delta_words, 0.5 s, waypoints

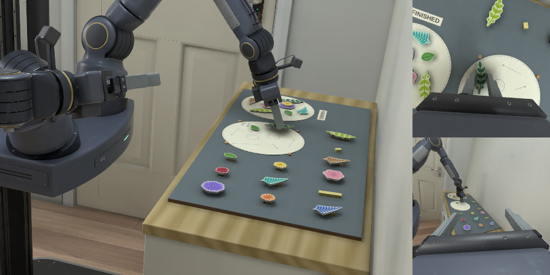R -99 347 1013, 72 7 69, 66 -37 -65, 110. L 247 617 1580, 38 93 -1, -1 0 -100, 27. Base. Camera 653, 3 39 92, 100 -8 0

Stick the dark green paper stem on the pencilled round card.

R right 0 tipaway 0 L down 10 close 1 B500500500
